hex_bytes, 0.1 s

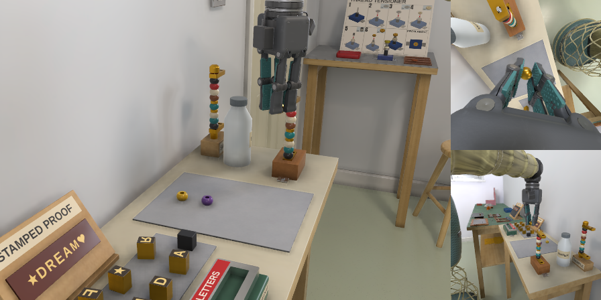R 97 220 811, -1 100 -1, 49 -1 -87, 18. Camera 399, 1 36 93, 100 -2 0

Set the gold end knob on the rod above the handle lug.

8897A67AB7FB7F8741E93
